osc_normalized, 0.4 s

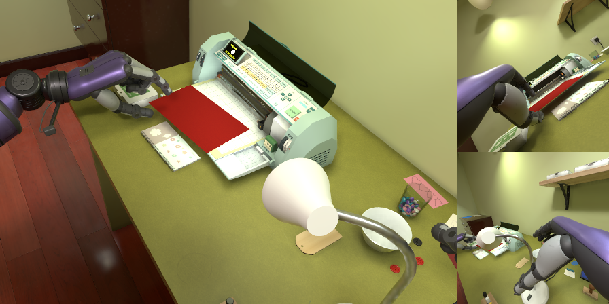R 770 -84 292, -5 73 -68, 90 33 29, 168, tips 26 -18 216, 37 182 218, 7 183 219, -22 184 213, -49 181 180. L 755 737 68, 75 -16 -64, -63 13 -76, 38, tips 26 -37 218, 26 -127 220, 11 -76 130, -17 -70 116, -37 -68 105. Camera 414 -118 755, 42 58 -70, 84 -53 7

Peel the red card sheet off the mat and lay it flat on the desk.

[0.000, 0.000, 0.000, 0.000, 0.000, 0.000, -1.00, 0.000, 0.000, 0.000, 0.000, 0.000, 0.000, 0.000, 0.000, 0.000, 0.000, 0.000, 0.000, 0.000, 0.000, 0.000, 0.017, 0.007, -0.015, -0.002, -0.007, 0.000, 0.57, 0.002, -0.027, 0.000, 0.001, 0.015, 0.000, 0.000, 0.000, 0.000, 0.000, 0.000, 0.000, 0.000, 0.000, 0.000]
